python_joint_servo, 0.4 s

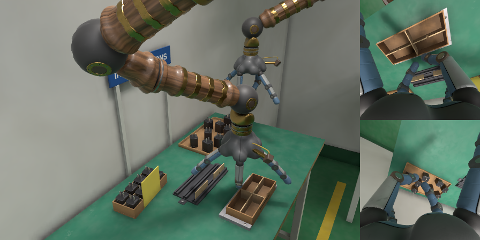R joints 49 80 -119 94 76 -62 -39, 656 -290 193, 0 0 -100, 0 100 0, 15, tips 0 -17 179, 146 0 157, 0 17 179, -146 0 157. L joints 32 64 -135 114 43 -65 53, 379 52 78, 0 -2 -100, -64 77 -2, 16, tips 0 17 179, 145 0 158, 0 -18 179, -145 0 158. Torso joints 600. Camera -131 642 682, 73 -52 -45, -60 -80 -4
right.servo_j([0.855, 1.391, -2.077, 1.645, 1.326, -1.087, -0.674])
right.gripper.move(0.015)
right.move_thumb(0.000, -0.017, 0.179)
right.move_index(0.146, 0.000, 0.157)
right.move_middle(0.000, 0.017, 0.179)
right.move_ring(-0.146, 0.000, 0.157)
left.servo_j([0.557, 1.119, -2.354, 1.987, 0.756, -1.134, 0.924])
left.gripper.move(0.016)
left.move_thumb(0.000, 0.017, 0.179)
left.move_index(0.145, 0.000, 0.158)
left.move_middle(0.000, -0.018, 0.179)
left.move_ring(-0.145, 0.000, 0.158)
torso.move(0.600)

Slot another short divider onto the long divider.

right.gripper.move(0.016)
left.servo_j([0.674, 1.083, -2.314, 1.967, 0.758, -1.157, 1.072])
left.move_thumb(0.000, 0.018, 0.178)
left.move_index(0.146, 0.000, 0.158)
left.move_ring(-0.146, 0.000, 0.158)
